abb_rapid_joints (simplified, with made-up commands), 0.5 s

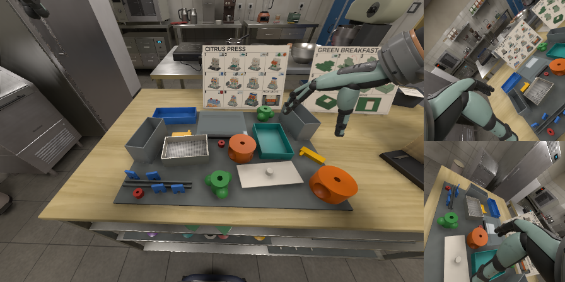R joints 86 82 -28 120 134 -100 51, 452 -188 260, 0 0 -100, 71 71 0, 81, tips 13 -10 103, 18 89 104, 3 90 105. L joints 143 85 -64 106 159 -138 109, 404 232 427, 0 0 -100, -100 0 0, 81, tips 13 10 103, 18 -89 104, 3 -90 105. Torso joints 146. Base. Camera 218 4 436, 69 3 -72, 3 -100 -1
T_ROB_R: MoveAbsJ [85.7,81.9,-27.7,120.1,134.4,-99.6,50.8], v10, fine, tool0;
T_ROB_R: g_MoveTo 80.6;
T_ROB_R: Set_thumb [12.7,-10.4,103.3];
T_ROB_R: Set_index [17.8,89.0,104.3];
T_ROB_R: Set_middle [3.4,89.7,105.3];
T_ROB_L: MoveAbsJ [143.4,85.5,-64.2,106.1,159.0,-138.2,109.1], v10, fine, tool0;
T_ROB_L: g_MoveTo 80.6;
T_ROB_L: Set_thumb [12.7,10.3,103.3];
T_ROB_L: Set_index [17.8,-89.0,104.3];
T_ROB_L: Set_middle [3.5,-89.5,105.2];
Set_torso [146.2];
Set_base [0.0,0.0,0.0];

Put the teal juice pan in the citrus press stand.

T_ROB_R: MoveAbsJ [84.3,82.8,-26.7,120.1,134.7,-99.0,49.5], v40, fine, tool0;
T_ROB_R: Set_thumb [12.6,-10.3,103.3];
T_ROB_R: Set_middle [3.4,89.6,105.3];
T_ROB_L: MoveAbsJ [144.2,84.4,-64.7,106.0,159.2,-138.5,110.1], v50, fine, tool0;
Set_base [-2.1,-42.8,2.9];
